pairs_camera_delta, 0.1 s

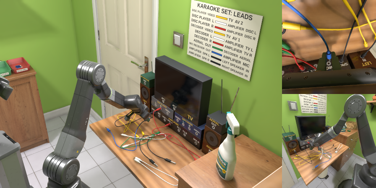R 37 151 1702, 36 49 80, -62 -51 59, 13. Base. Camera 1822, -1 -87 -49

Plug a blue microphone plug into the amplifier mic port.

position x=+21 y=+0 z=+18 rotation rx=+2.4 ry=+2.7 rz=+3.3 grip=-13
